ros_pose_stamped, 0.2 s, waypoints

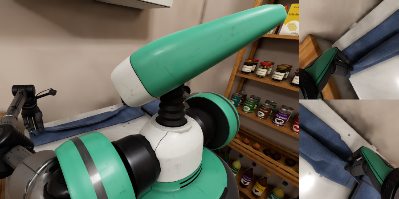R 636 -244 921, -49 0 -87, 87 0 -49, 0, tips 17 38 124, 22 53 126, 7 52 126, -13 47 122, -28 49 109. L 652 254 917, -42 0 -91, -91 2 42, 0, tips 15 -37 125, 21 -50 126, 4 -51 125, -12 -47 122, -28 -49 110. Base. Camera -138 250 1420, 67 -60 -44, -64 -76 8
right_pose: {position: {x: 0.6362, y: -0.2443, z: 0.9210}, orientation: {x: -0.682, y: -0.685, z: 0.180, w: 0.181}}
right_gripper: {position: 0.0000}
right_thumb: {thumb_x: 0.0169, thumb_y: 0.0375, thumb_z: 0.1242}
right_index: {index_x: 0.0220, index_y: 0.0530, index_z: 0.1256}
right_middle: {middle_x: 0.0071, middle_y: 0.0518, middle_z: 0.1255}
right_ring: {ring_x: -0.0126, ring_y: 0.0470, ring_z: 0.1215}
right_little: {little_x: -0.0280, little_y: 0.0488, little_z: 0.1094}
left_pose: {position: {x: 0.6519, y: 0.2536, z: 0.9174}, orientation: {x: 0.683, y: -0.697, z: -0.153, w: 0.154}}
left_gripper: {position: 0.0000}
left_thumb: {thumb_x: 0.0148, thumb_y: -0.0365, thumb_z: 0.1250}
left_index: {index_x: 0.0214, index_y: -0.0503, index_z: 0.1257}
left_middle: {middle_x: 0.0042, middle_y: -0.0511, middle_z: 0.1252}
left_ring: {ring_x: -0.0124, ring_y: -0.0465, ring_z: 0.1220}
left_little: {little_x: -0.0281, little_y: -0.0489, little_z: 0.1096}
base: {forward: 0.0000, left: 0.0000, turn_left: 0.000}

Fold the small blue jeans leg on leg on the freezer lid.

right_pose: {position: {x: 0.6439, y: -0.2443, z: 0.9105}, orientation: {x: -0.682, y: -0.685, z: 0.180, w: 0.180}}
right_thumb: {thumb_x: 0.0206, thumb_y: 0.0749, thumb_z: 0.1037}
right_index: {index_x: 0.0188, index_y: 0.0312, index_z: 0.1146}
right_middle: {middle_x: 0.0050, middle_y: 0.0408, middle_z: 0.1193}
right_ring: {ring_x: -0.0125, ring_y: 0.0471, ring_z: 0.1211}
right_little: {little_x: -0.0279, little_y: 0.0488, little_z: 0.1094}
left_pose: {position: {x: 0.6651, y: 0.2528, z: 0.9054}, orientation: {x: 0.686, y: -0.699, z: -0.145, w: 0.142}}
left_thumb: {thumb_x: 0.0201, thumb_y: -0.0768, thumb_z: 0.1034}
left_index: {index_x: 0.0191, index_y: -0.0281, index_z: 0.1149}
left_middle: {middle_x: 0.0050, middle_y: -0.0405, middle_z: 0.1198}
left_ring: {ring_x: -0.0124, ring_y: -0.0464, ring_z: 0.1219}
left_little: {little_x: -0.0279, little_y: -0.0497, little_z: 0.1096}
base: {forward: -0.0001, left: 0.0000, turn_left: 0.000}
